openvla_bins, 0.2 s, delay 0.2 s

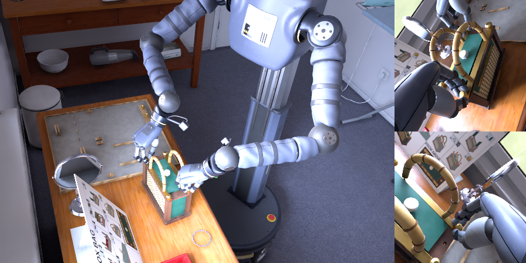R -178 95 1457, -9 74 66, -73 41 -55, 7, tips 13 35 124, 24 54 125, 7 60 126, -10 42 57, -22 41 51. L -27 190 1372, -10 74 67, 96 24 -13, 7, tips 14 -36 123, 25 -59 126, 6 -58 125, -10 -43 56, -22 -41 51. Base. Camera 1202, 9 -74 -67

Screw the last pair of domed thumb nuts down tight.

128 128 128 125 154 152 0 129 131 126 127 127 127 127 126 127 128 128 128 128 128 128 128 128 128 128 128 128 0 128 128 128 128 128 128 128 128 128 128 128 128 128 128 128 128 128 128
